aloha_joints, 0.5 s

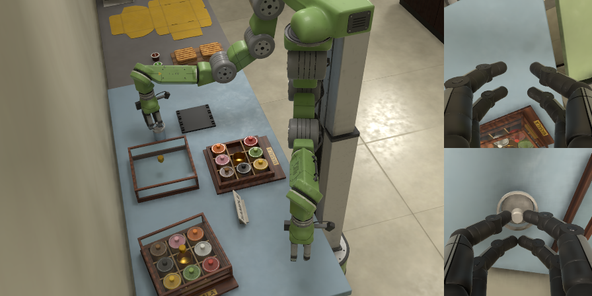R joints 4 9 37 55 135 126 29, 558 -231 81, 0 -1 -100, -21 98 -1, 12, tips 19 -14 146, 18 14 146, -18 7 144, -18 -8 144. L joints 69 -26 81 52 128 138 -52, 220 559 157, 0 0 -100, 35 94 0, 28, tips 19 22 147, 18 -22 147, -18 -21 147, -18 21 147. Torso joints 841. Base. Camera 562 1323 1408, -13 -70 -70, -97 24 -7
[1.209, -0.451, 1.418, 0.916, 2.230, 2.411, -0.907, 0.22, 0.019, 0.022, 0.147, 0.018, -0.022, 0.147, -0.018, -0.021, 0.147, -0.018, 0.021, 0.147, 0.069, 0.156, 0.642, 0.968, 2.357, 2.204, 0.511, 0.09, 0.019, -0.014, 0.146, 0.018, 0.014, 0.146, -0.018, 0.007, 0.144, -0.018, -0.008, 0.144, 0.841, 0.000, 0.000, 0.000]

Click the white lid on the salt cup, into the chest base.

[1.205, -0.450, 1.417, 0.916, 2.228, 2.411, -0.904, 0.22, 0.019, 0.022, 0.147, 0.018, -0.022, 0.147, -0.018, -0.022, 0.147, -0.018, 0.022, 0.147, 0.067, 0.191, 0.546, 0.951, 2.431, 2.074, 0.591, 0.00, 0.019, 0.018, 0.127, 0.019, -0.029, 0.117, -0.018, -0.028, 0.118, -0.018, 0.028, 0.118, 0.841, 0.000, 0.000, 0.000]
